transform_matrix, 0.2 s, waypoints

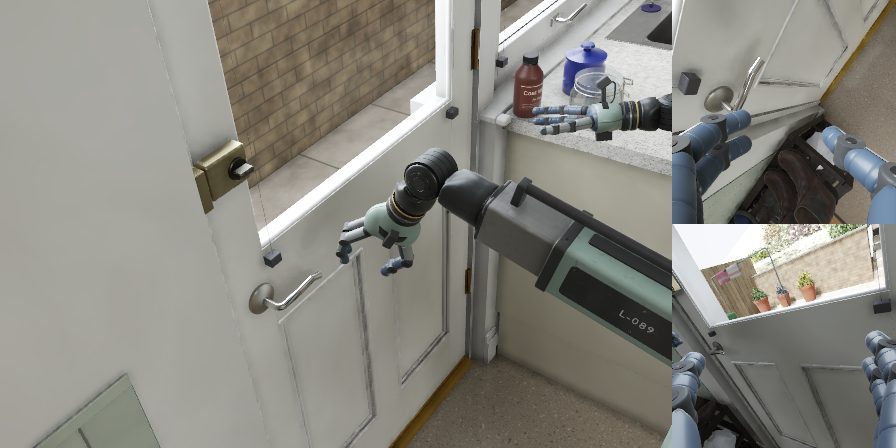R 599 -313 1068, 85 52 -7, 48 -82 -32, 126, tips 0 -75 146, 12 74 147, -12 74 147. L 676 192 1031, 50 8 -86, -76 -44 -48, 58, tips 0 40 146, 12 -35 147, -12 -35 147. Camera 108 845 1791, 55 -57 -62, -77 -63 -10
right matrix: 0.228 0.477 0.849 0.599 -0.239 -0.818 0.524 -0.313 0.944 -0.322 -0.072 1.068; gripper: 0.126; thumb: 0.000 -0.075 0.146; index: 0.012 0.074 0.147; middle: -0.012 0.074 0.147
left matrix: 0.418 -0.757 0.502 0.676 -0.894 -0.442 0.077 0.192 0.164 -0.481 -0.861 1.031; gripper: 0.058; thumb: 0.000 0.040 0.146; index: 0.012 -0.035 0.147; middle: -0.012 -0.035 0.147

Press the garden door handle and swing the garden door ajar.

right matrix: 0.226 0.478 0.849 0.599 -0.239 -0.818 0.524 -0.313 0.944 -0.321 -0.071 1.068
left matrix: 0.365 -0.776 0.515 0.703 -0.931 -0.301 0.206 0.184 -0.005 -0.554 -0.832 1.017; gripper: 0.049; thumb: 0.000 0.033 0.145; index: 0.012 -0.032 0.146; middle: -0.012 -0.032 0.146
